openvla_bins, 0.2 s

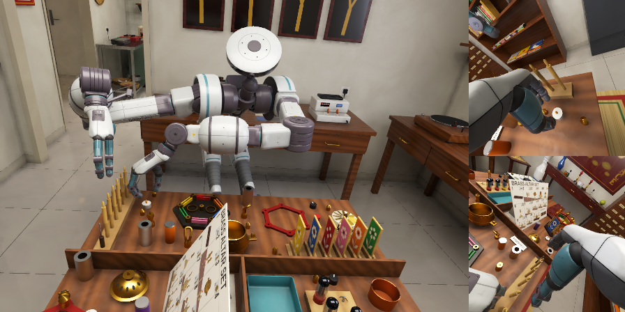R -398 15 932, -8 89 44, 29 45 -85, 119, tips 21 -14 152, 30 130 154, 6 130 155. L -333 129 1130, -8 89 44, 85 -17 50, 43, tips 22 -26 153, 30 -89 155, 6 -89 154. Base. Camera 1475, 8 -89 -44

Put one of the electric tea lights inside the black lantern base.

128 128 128 128 128 128 255 128 128 128 128 128 128 128 128 128 127 133 131 128 128 128 91 128 128 128 128 128 128 128 128 128 128 128 128
